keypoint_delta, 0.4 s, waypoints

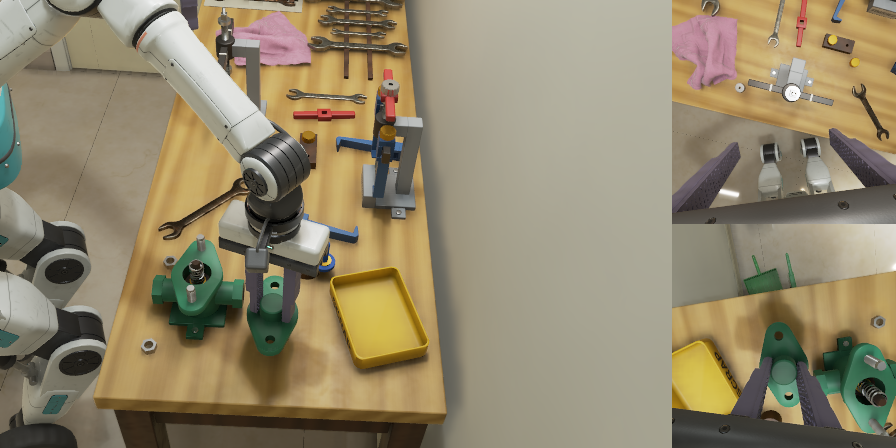R -31 795 582, -1 100 0, -95 -1 31, 35. L -215 626 1076, 0 100 0, 37 0 -93, 128. Base. Camera 863, 5 73 68, 100 -7 0

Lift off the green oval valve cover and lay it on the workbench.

R501541499515500496488501505 L499500500
